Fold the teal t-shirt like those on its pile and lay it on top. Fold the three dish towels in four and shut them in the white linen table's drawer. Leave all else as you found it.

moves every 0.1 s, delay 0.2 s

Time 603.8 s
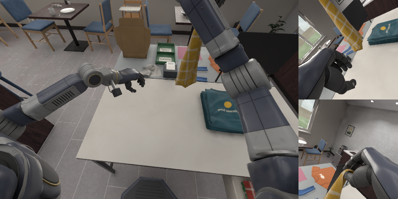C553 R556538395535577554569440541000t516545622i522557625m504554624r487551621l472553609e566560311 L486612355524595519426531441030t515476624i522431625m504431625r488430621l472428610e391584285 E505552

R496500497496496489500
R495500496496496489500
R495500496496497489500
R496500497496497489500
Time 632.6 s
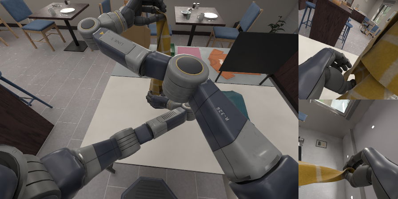C553 R510540372600508498505458591000t516546621i522557625m504554624r487551621l472553609e521552304 L508635366484542589599500517031t515476624i521430625m504430625r488430621l472428610e478615287 E505552

hold
hold
hold
hold
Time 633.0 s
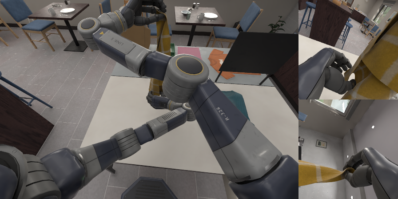C553 R510540372600508498505458591000t516546621i522557625m504554624r487551621l472553609e521552304 L508635366484542589599500517031t515476624i521430625m504430625r488430621l472428610e478615286 E505552

hold
hold
hold
hold
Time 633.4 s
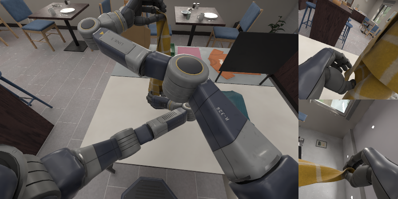C553 R510540372600508498505458591000t516546621i522557625m504554624r487551621l472553609e521552304 L508635366484542589599500517031t515476624i521430625m504430625r488430621l472428610e478615286 E505552

hold
hold
hold
hold
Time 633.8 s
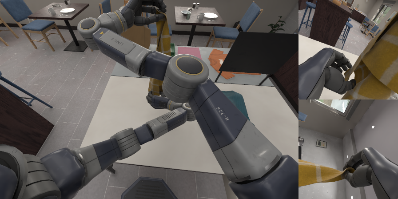C553 R510540372600508498505458591000t516546621i522557625m504554624r487551621l472553609e521552304 L508635366484542589599500517031t515476624i521430625m504430625r488430621l472428610e478615286 E505552

hold
hold
hold
hold
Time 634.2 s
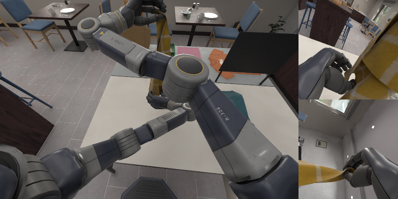C553 R510540372600508498505458591000t516546621i522557625m504554624r487551621l472553609e521552304 L508635366484542589599500517031t515476624i521430625m504430625r488430621l472428610e478615286 E505552

hold
hold
hold
hold
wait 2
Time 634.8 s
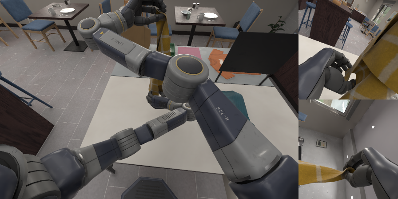C553 R510540372600508498505458591000t516546621i522557625m504554624r487551621l472553609e521552304 L508635366484542589599500517031t515476624i521430625m504430625r488430621l472428610e478615286 E505552

hold
hold
hold
hold
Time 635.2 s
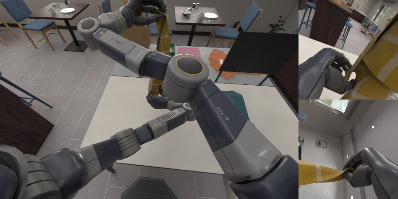C553 R510540372600508498505458591000t516546621i522557625m504554624r487551621l472553609e521552304 L508635366484542589599500517031t515476624i521430625m504430625r488430621l472428610e478615286 E505552

hold
hold
hold
L499499497500502500500t501498500r500504500l500504499
L497499495500504500500t501491498i500503499m500502499r500506500l500506499
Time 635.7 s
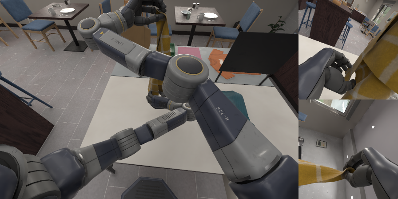C553 R510540372600508498505458591000t516546621i522557625m504554624r487551621l472553609e521552304 L508635366484542589599500517031t515476624i521430625m504430625r488430621l472428610e478615286 E505552

L496498495500504500500t502484496i500507498m500504498r500505500
L496498496500503500500t502480494i500511498m500506499
L498499497500502500500m500505499
L500500498500502500500t500491497i500506499m500504500r500502500l500502500
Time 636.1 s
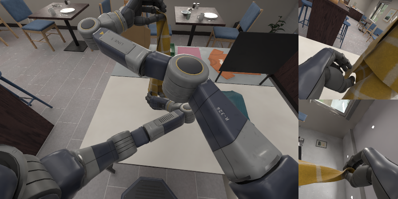C553 R510540372600508498505458591000t516546621i522557625m504554624r487551621l472553609e521552304 L507635365489542590599500512016t516464622i521435624m504433624r488435621l472433609e475618285 E505552

L500499499501502500500t500495499i500504499m500504499r500503500l500503500
L500499498501502500500i499504499r500504500l500504500
L500499498500502500500t500495499i499505499m500503500
Lm500503500r500503500l501503500
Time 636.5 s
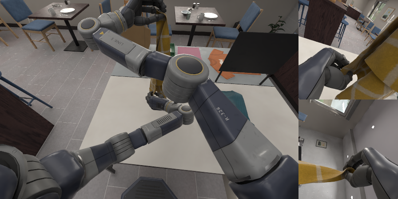C553 R510540372600508498505458591000t516546621i522557625m504554624r487551621l472553609e521552304 L507635364492542590600500509000t517454619i521440623m504438623r488438621l472436609e473619284 E505552

L500499499500501500500t500494498i500507498
Li500508498m500503500r500503500l500502500
Lt500493498l500502500
Lm500503499
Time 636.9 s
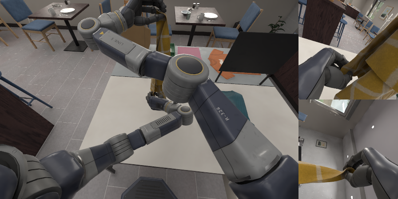C553 R510540372600508498505458591000t516546621i522557625m504554624r487551621l472553609e521552304 L507635364494542590600500507000t517454620i520440624m504440624r488441621l473439609e472620283 E505552

Lt500492497i500509498m500504499r500502500l500502500
Lt500491496i500510497
Lm500504499l500502500
Lt500490496m500504499r500502500
